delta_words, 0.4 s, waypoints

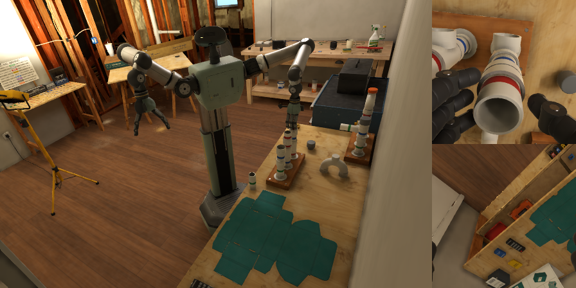R -370 558 1025, 5 99 -15, 96 -1 28, 126, tips 0 -75 145, 23 74 147, 0 74 147, -23 74 147. L 374 824 1363, -1 100 -3, 51 3 86, 51, tips 0 32 144, 23 -30 146, 0 -36 147, -23 -31 146. Base. Camera 1102, -7 55 83, 99 13 0

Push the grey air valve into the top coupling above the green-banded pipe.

R right 0r500500500 L right 1 up 15 open 6t500506500i500493501m500499500r500495500 B500500500
